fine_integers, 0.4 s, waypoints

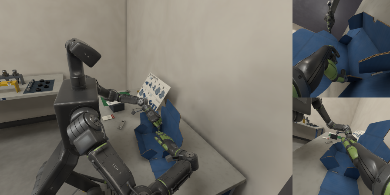R 398 -153 911, -35 49 -80, 13 87 48, 30, tips 56 104 74, 27 144 96, 4 153 102, -18 145 97, -40 123 85. L 484 72 875, 41 -26 -87, -3 95 -30, 29, tips 16 -16 107, 16 -78 107, 6 -43 74, -10 -40 66, -22 -39 60. Base. Camera 96 -727 1569, 30 84 -45, 95 -31 5
39789,-15328,91125,-410,-26634,-7214,2992,5638,10375,7413,2702,14385,9631,436,15349,10218,-1779,14485,9739,-3951,12294,8475,48374,7152,87546,-1312,26937,-4059,2938,1569,-1593,10688,1621,-7756,10727,601,-4305,7423,-997,-4022,6604,-2161,-3919,5999,0,0,0

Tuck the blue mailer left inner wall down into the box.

39831,-15283,87530,-1248,-24312,-7700,3030,5589,10365,7465,2710,14382,9636,443,15277,10191,-1775,14466,9774,-3934,12346,8468,48472,7179,87280,-1336,26952,-4129,3027,1644,-1552,10699,1539,-7763,10792,597,-4269,7395,-998,-4019,6572,-2140,-3918,6000,4,-1,0
